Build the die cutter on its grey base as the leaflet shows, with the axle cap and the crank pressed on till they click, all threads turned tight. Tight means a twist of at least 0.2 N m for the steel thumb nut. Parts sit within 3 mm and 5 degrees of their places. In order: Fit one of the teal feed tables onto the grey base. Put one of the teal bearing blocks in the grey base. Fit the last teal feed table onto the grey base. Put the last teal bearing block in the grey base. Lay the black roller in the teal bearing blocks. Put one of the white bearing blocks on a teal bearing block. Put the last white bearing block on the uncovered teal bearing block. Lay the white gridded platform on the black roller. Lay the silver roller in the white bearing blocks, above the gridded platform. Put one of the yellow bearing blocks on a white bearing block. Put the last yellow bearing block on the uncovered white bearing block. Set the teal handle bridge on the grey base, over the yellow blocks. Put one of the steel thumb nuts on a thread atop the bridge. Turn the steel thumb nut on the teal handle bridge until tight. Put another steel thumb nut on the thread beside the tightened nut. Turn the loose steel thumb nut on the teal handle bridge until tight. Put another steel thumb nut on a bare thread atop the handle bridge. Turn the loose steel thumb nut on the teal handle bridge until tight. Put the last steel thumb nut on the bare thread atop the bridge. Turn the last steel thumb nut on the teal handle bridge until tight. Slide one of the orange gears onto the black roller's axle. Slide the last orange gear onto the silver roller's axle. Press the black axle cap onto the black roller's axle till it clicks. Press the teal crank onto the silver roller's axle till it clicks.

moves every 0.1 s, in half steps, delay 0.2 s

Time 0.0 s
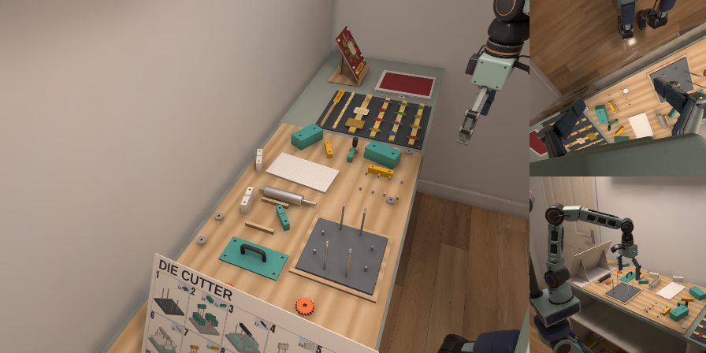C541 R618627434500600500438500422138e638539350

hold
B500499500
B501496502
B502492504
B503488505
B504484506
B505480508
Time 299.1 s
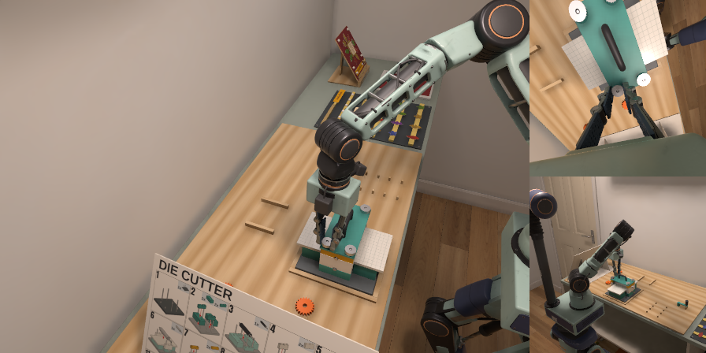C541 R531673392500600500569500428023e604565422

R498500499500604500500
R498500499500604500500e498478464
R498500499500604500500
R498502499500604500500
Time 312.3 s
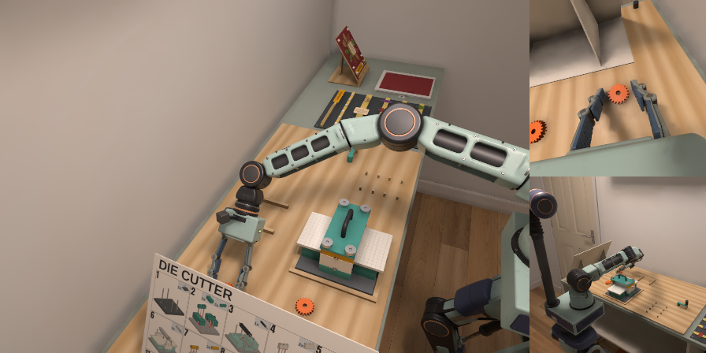C541 R469701381469571436409499543057e571618422

R500500500500500500460
R500500500500500500490
R500500500500500500490
R500500500500500500490
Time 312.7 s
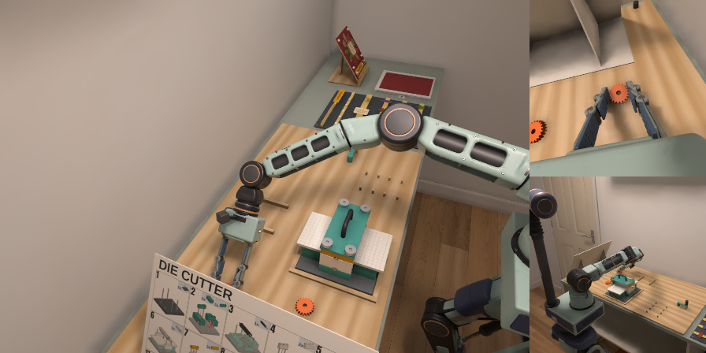C541 R469701381469571436409499543039e571618422

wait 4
R505482503503494506500
R512462507508484514500
R521448512509478519500
R528444516510474522500
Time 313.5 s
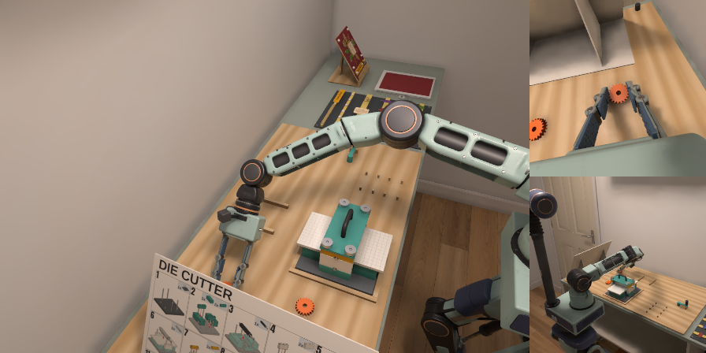C541 R470698382469571437408493538039e573615424

R533446522510474522500
R535448523510472522500e539470532
R536450521512472523500
R538450522511472525500
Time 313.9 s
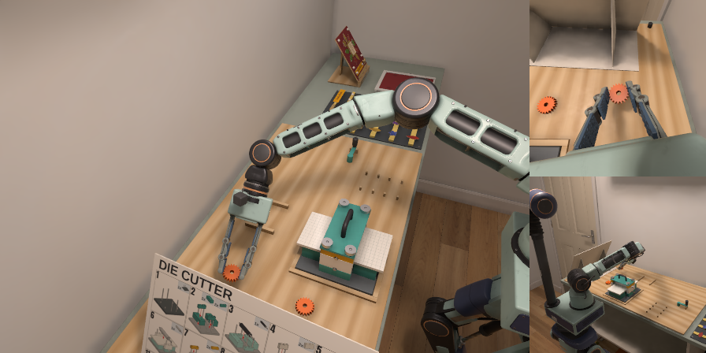C541 R477686386469571437405475518039e581606430

R538448522509472524500
R537448524510474522500
R537450524510474522500
R540452526512472523500
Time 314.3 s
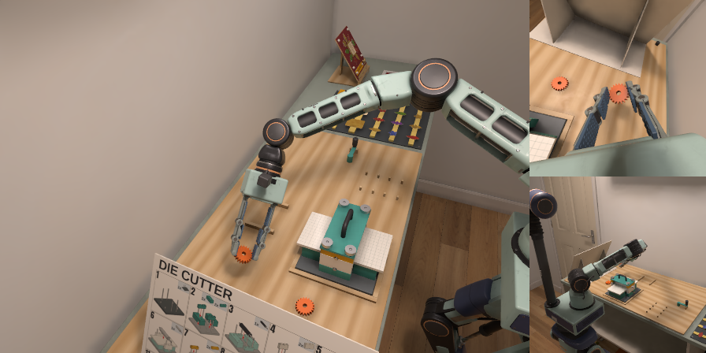C541 R485675391469571437410457496039e590598436

R542454527510472522500
R542458527510474522500e548488526
R546464529509472524500
R549470531511472525500
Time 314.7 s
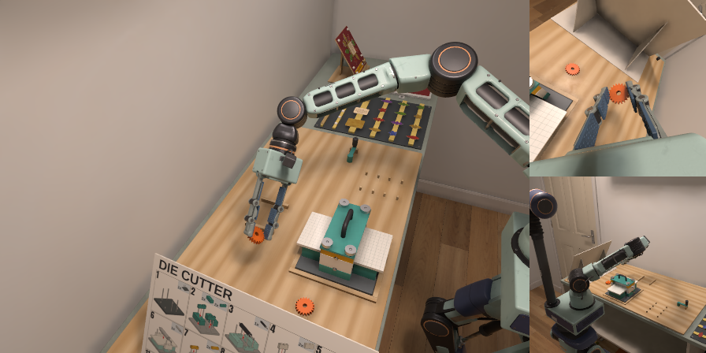C541 R494664397469571437422443474039e601593441

R552476533510474522500
R554482534510474522500
R555488537510472522500
R555494537512472523500
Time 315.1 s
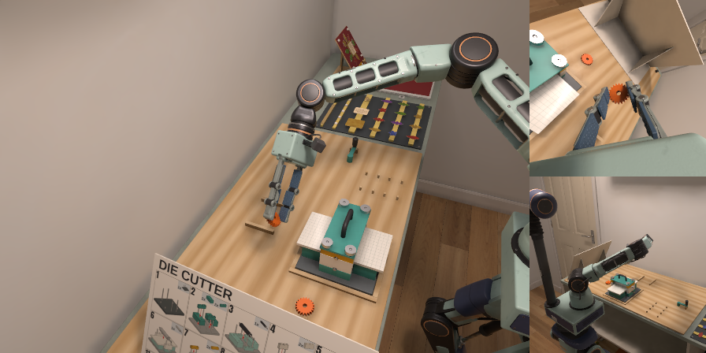C541 R505659404469571437441433455039e613592447

R555498537512474523500
R556500535510474522500e557518522
R556500535510472522500
R555500537510472522500
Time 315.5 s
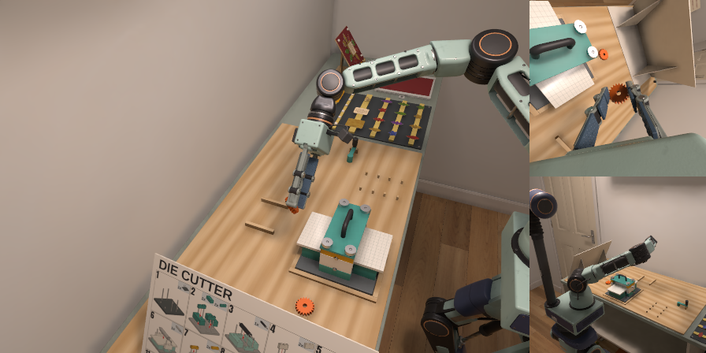C541 R518658412469571437464430439039e626593451

R556500535512472523500
R558502536512474523500
R555500537510474522500
R555500537509472524500e551528512
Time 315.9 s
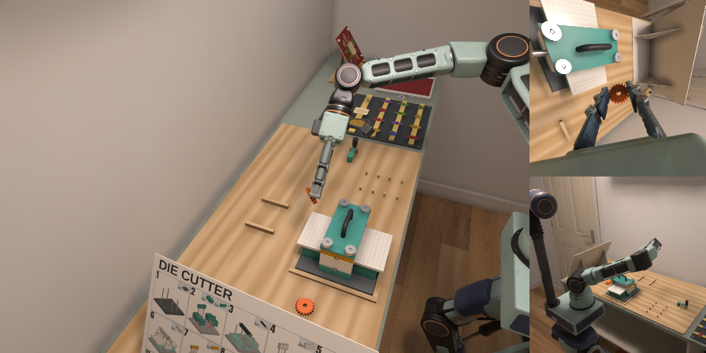C541 R530658420469571437490432428039e638597454

R555500537511472525500e555528509
R558500536512474523500e552526507
R558500536511474520500e549524503
R555504537510472522500e547528502
